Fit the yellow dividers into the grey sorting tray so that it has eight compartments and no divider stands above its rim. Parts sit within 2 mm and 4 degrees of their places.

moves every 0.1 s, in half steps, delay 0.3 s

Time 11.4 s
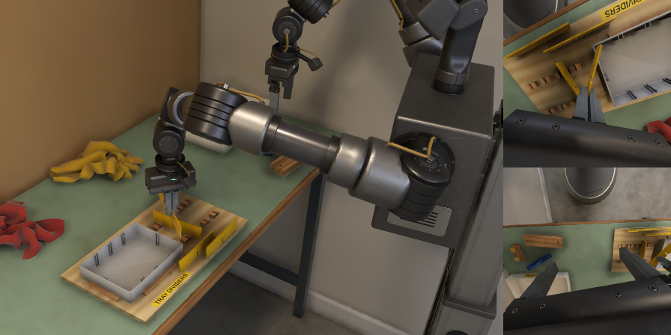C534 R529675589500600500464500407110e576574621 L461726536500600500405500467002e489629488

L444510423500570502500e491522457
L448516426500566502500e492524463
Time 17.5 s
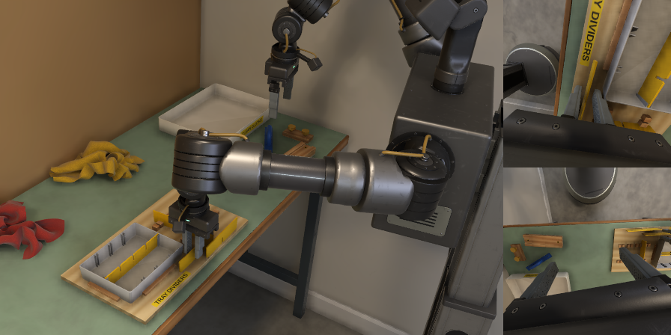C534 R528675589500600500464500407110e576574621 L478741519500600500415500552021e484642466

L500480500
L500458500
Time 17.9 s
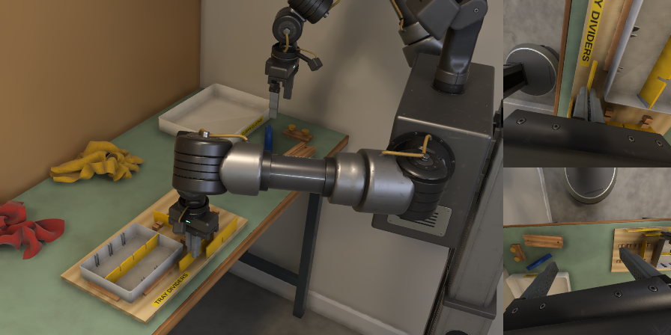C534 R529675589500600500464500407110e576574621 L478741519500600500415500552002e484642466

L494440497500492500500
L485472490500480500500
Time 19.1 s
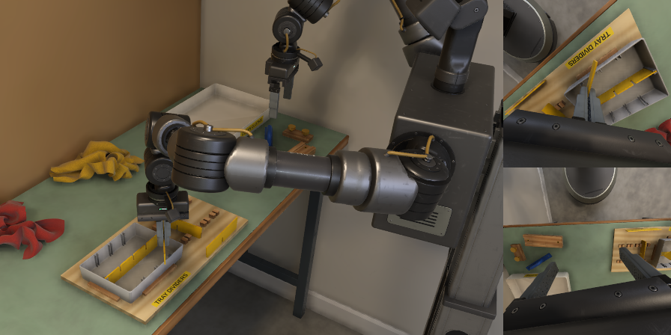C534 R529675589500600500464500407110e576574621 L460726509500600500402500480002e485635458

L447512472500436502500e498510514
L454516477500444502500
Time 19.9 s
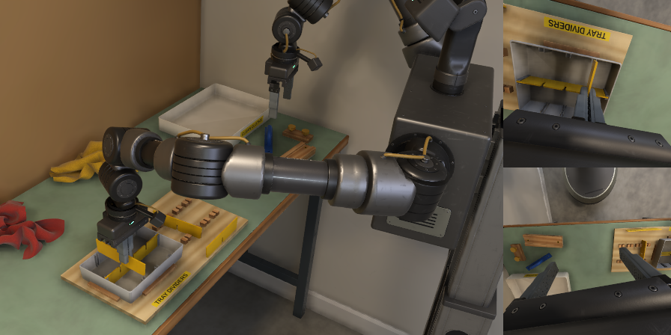C534 R528675589500600500464500407110e577575621 L441730499500600500447500415002e485640460

hold
L502502500
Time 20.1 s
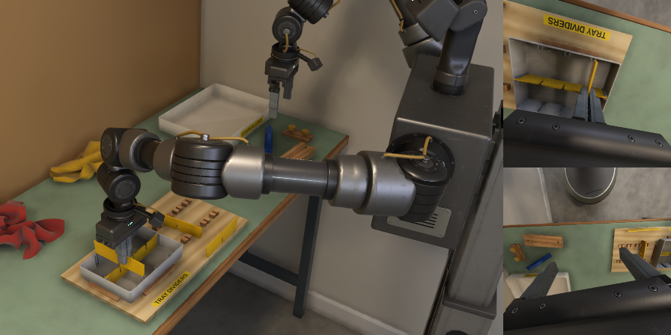C534 R529675589500600500464500407110e577575621 L441730498500600500448500415002e484640461

L502504500
L502508500500498500500
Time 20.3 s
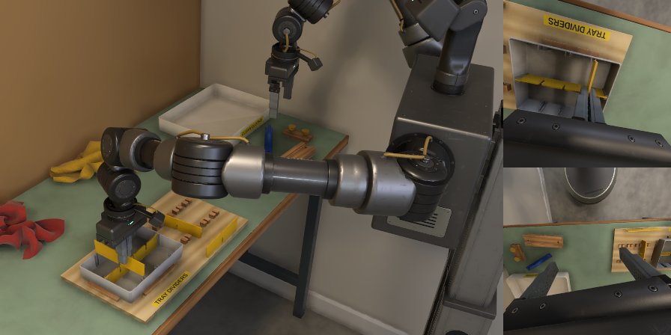C534 R529675589500600500464500407110e577575621 L441730498500600500447500415002e484640461

L500510500
L500512500
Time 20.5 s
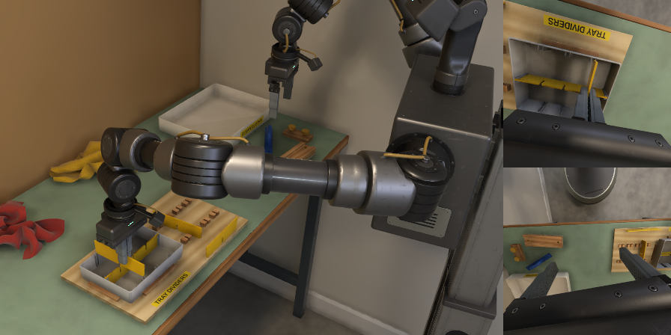C534 R529675589500600500464500407110e577575621 L441730498500600500447500415002e484640461

L500512502
L500512500
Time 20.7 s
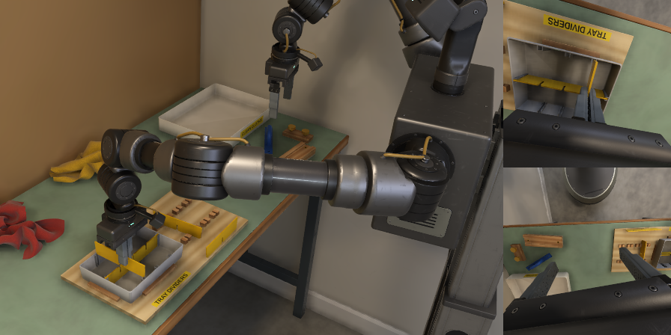C534 R529675589500600500464500407110e577575621 L441731498500600500448500415002e484641461

L500512500
L500512500
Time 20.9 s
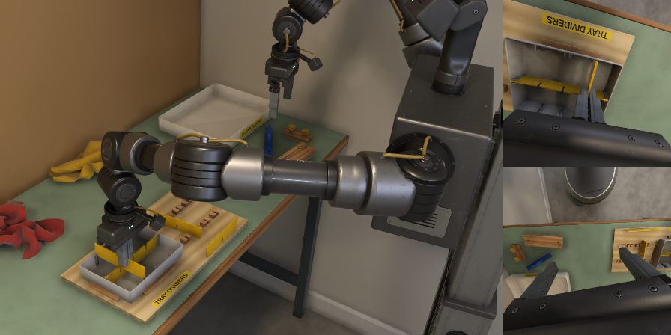C534 R529675589500600500464500407110e577575621 L441733498500600500448500414002e484642461

L500512500
L500512500
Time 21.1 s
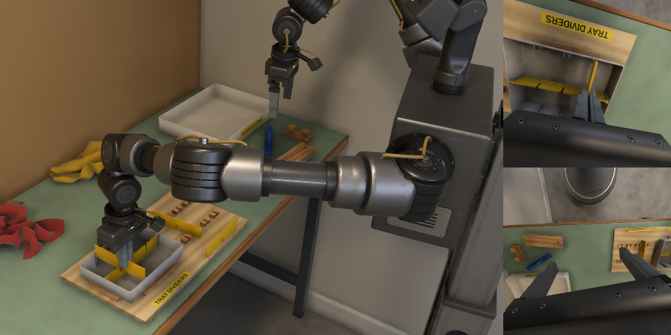C534 R529675589500600500464500407110e577575621 L441734499500600500448500415002e484643461

L500512500
L502510500
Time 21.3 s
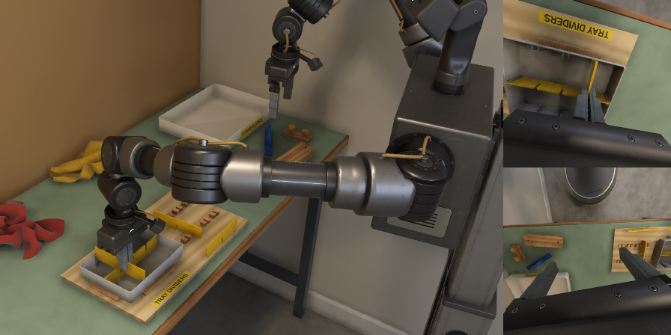C534 R529675589500600500464500407110e577575621 L441735499500600500448500414002e484644461

L502510500
L502512500
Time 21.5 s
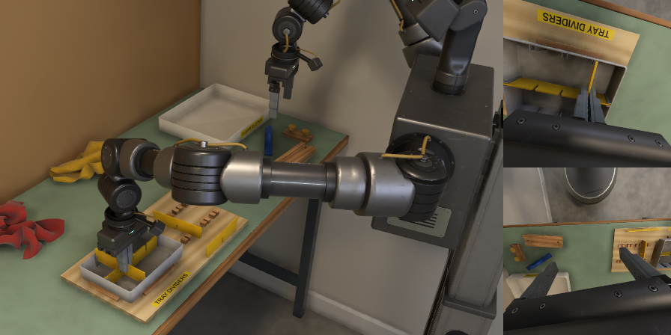C534 R529675589500600500464500407110e577575621 L441736499500600500448500415002e484644461

L502514498
L502514498
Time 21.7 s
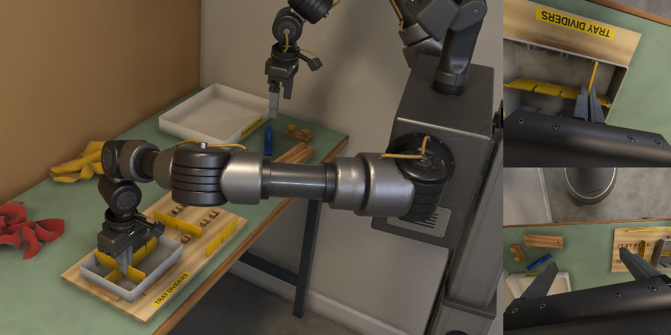C534 R529675589500600500464500407110e577575621 L441737499500600500448500415002e484645462

L502512498500500500516
L502508498
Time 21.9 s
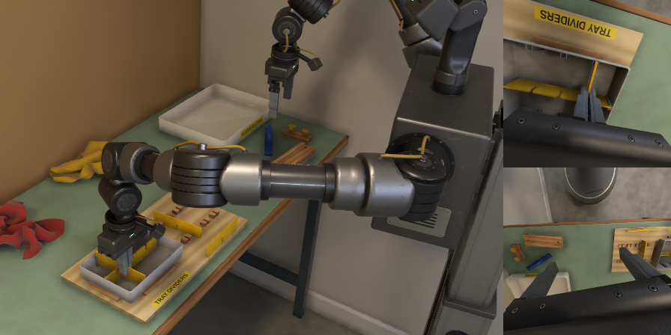C534 R529675589500600500464500407110e577575621 L441739499500600500448500415002e484646462

hold
hold
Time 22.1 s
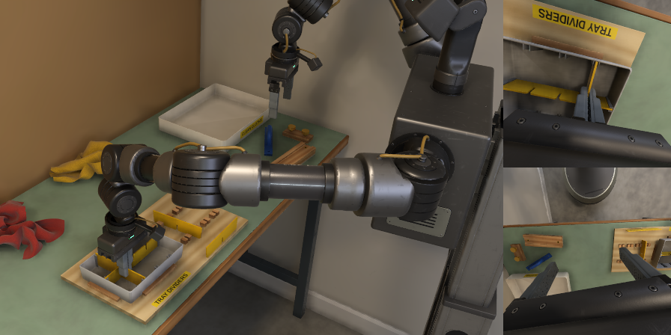C534 R528675589500600500464500407110e577575621 L441740499500600500448500415002e484647462

hold
hold
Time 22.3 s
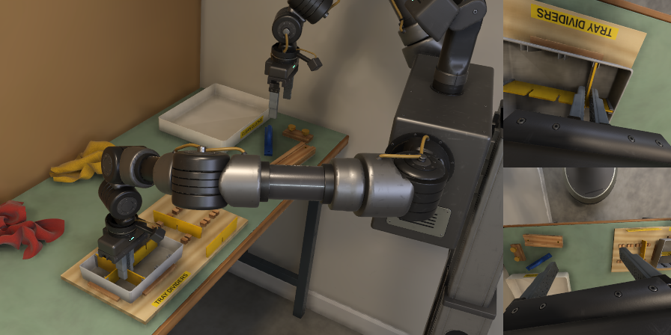C534 R528675589500600500464500407110e577575621 L441741499500600500448500415017e484648462

hold
L500482500
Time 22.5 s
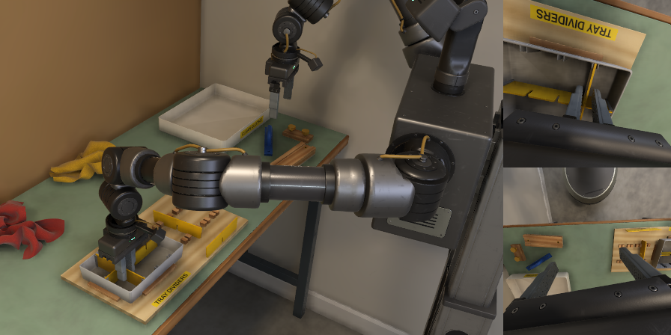C534 R529675589500600500464500407110e577575621 L441741498500600500448500415018e484648462

L500462500500500500508
L502446502500502500500
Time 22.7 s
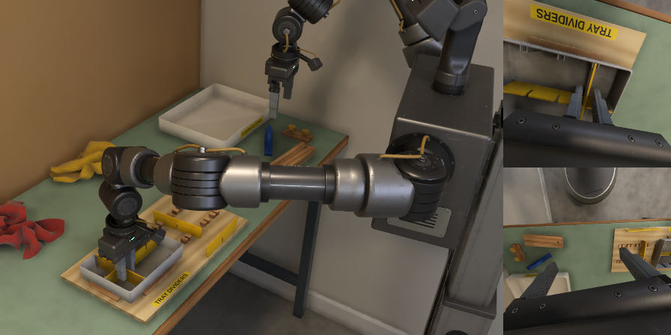C534 R529675589500600500464500407110e577575621 L441741498500600500448500415018e484648462

L508448503500504500500
L520462514500516500500
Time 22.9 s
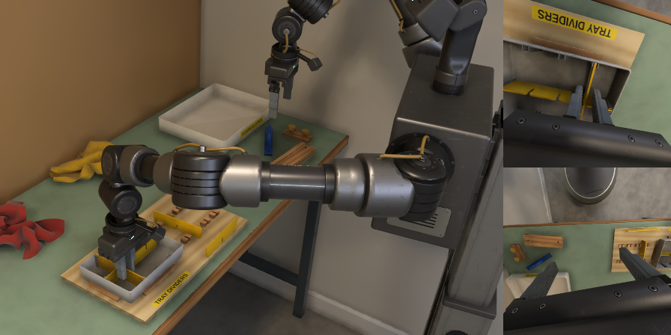C534 R528675589500600500464500407110e577575621 L441739498500600500448500415018e484647462

L537484524498532500500e502472498
L560496541500554500500e502476502
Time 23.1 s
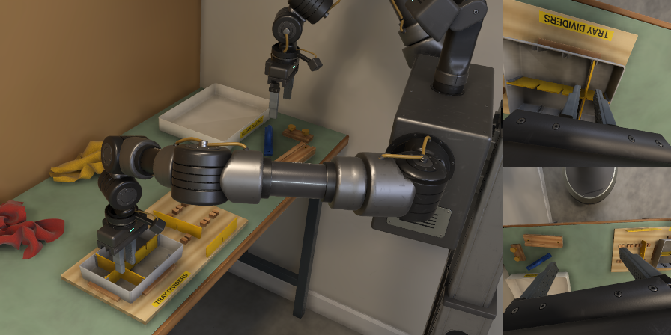C534 R529675589500600500464500407110e577575621 L441733499500600500447500415026e484644461

L578498553500570500500
L590500559500576500500
